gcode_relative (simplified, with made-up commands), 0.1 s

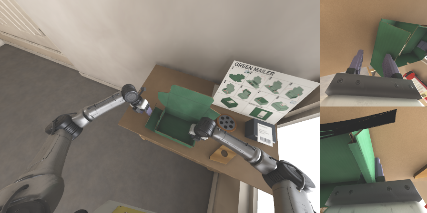R 406 -166 26, 0 1 -100, -21 -98 -1, 9. L 477 156 83, -8 -39 -92, -19 -90 40, 51. Base. Head 12 63. Camera 223 13 691, 45 9 -89, 20 -98 0

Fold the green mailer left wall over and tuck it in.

T1 G91 G1 X0.0 Y0.0 Z0.0 A0.0 B0.0 C0.0 S6.8
T2 G91 G1 X-3.4 Y-13.3 Z5.8 A0.0 B0.3 C0.1 S63.8
